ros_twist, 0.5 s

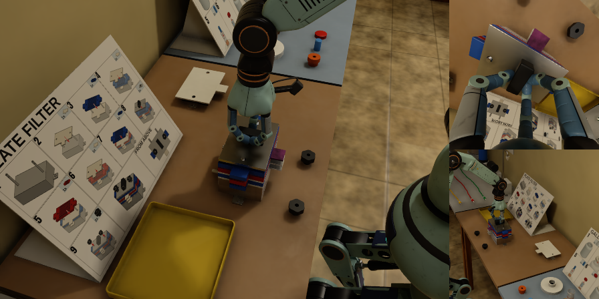R 377 81 129, 0 0 -100, -12 99 0, 15, tips 0 -27 147, 11 7 143, -2 7 145. Camera 176 647 707, 29 -63 -72, -91 -42 0

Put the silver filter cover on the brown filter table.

twist: {linear: {x: -0.001, y: 0.000, z: 0.046}, angular: {x: 0.00, y: 0.00, z: 0.00}}
gripper: {position: 0.001}
thumb: {thumb_x: 0.000, thumb_y: 0.000, thumb_z: 0.000}
index: {index_x: 0.003, index_y: -0.001, index_z: 0.002}
middle: {middle_x: -0.008, middle_y: -0.001, middle_z: 0.004}
